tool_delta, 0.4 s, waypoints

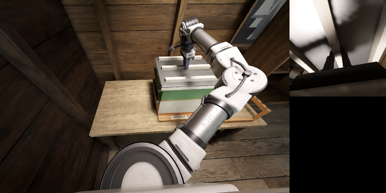R 269 349 563, 25 97 2, -6 0 100, 22. Base. Camera 733, 0 76 65, 100 0 0

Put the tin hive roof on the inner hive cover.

R503499507501501501478 B500500500
